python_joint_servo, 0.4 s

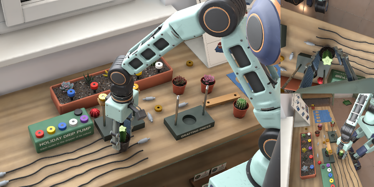R joints -25 33 13 109 -11 39 13, 415 270 62, 1 1 -100, -51 86 0, 53. Torso joints 291. Base. Camera -477 704 1183, 64 -36 -68, -47 -88 2
arm.servo_j([-0.435, 0.569, 0.220, 1.904, -0.188, 0.676, 0.233])
arm.gripper.move(0.053)
torso.move(0.291)
base.move(0.000, 0.000, 0.000)

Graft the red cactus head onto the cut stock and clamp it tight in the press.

arm.servo_j([-0.271, 0.428, 0.310, 2.069, -0.201, 0.667, -0.095])
arm.gripper.move(0.051)
